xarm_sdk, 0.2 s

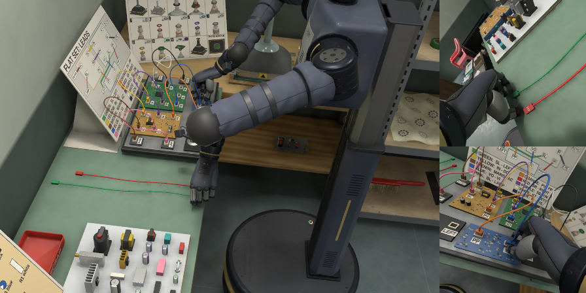R 421 -215 820, 7 25 -97, 99 -13 3, 1, tips 14 35 124, 16 57 125, 7 45 63, -10 43 56, -22 41 51. L 379 206 759, -1 1 -100, -15 -99 -1, 11, tips 17 -29 106, 17 -65 108, 6 -44 74, -10 -40 66, -22 -40 60. Base. Camera 308 1279 1899, 1 -76 -65, -99 -8 7
right.set_servo_cartesian([421.4, -214.6, 819.8, 178.0, -14.9, 83.3])
right.set_gripper_position(8)
right.move_thumb(14.5, 35.2, 124.0)
right.move_index(16.1, 57.3, 125.5)
right.move_middle(6.6, 44.8, 62.5)
right.move_ring(-9.9, 43.1, 56.1)
right.move_little(-21.6, 41.3, 51.1)
left.set_servo_cartesian([379.5, 206.3, 759.2, -179.6, 0.4, -8.7])
left.set_gripper_position(94)
left.move_thumb(17.2, -28.8, 106.3)
left.move_index(17.4, -65.2, 107.8)
left.move_middle(6.4, -43.6, 74.1)
left.move_ring(-10.1, -40.5, 66.1)
left.move_little(-21.5, -39.5, 59.8)
base.move(0.0, 0.0, 0.0)

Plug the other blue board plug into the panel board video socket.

right.set_servo_cartesian([421.4, -214.7, 819.7, 177.9, -14.9, 83.3])
right.set_gripper_position(99)
right.move_thumb(14.5, 27.6, 124.0)
right.move_index(15.0, 65.9, 125.0)
right.move_middle(6.6, 43.3, 65.5)
right.move_ring(-9.9, 42.6, 59.1)
right.move_little(-21.1, 39.3, 53.1)
left.set_servo_cartesian([379.8, 206.1, 755.4, -179.7, 0.3, -8.8])
left.set_gripper_position(92)
left.move_thumb(17.0, -28.9, 106.7)
left.move_index(17.0, -65.2, 107.8)
left.move_middle(6.3, -43.6, 74.2)
left.move_little(-21.3, -39.5, 59.9)
base.move(0.0, -0.1, 0.0)
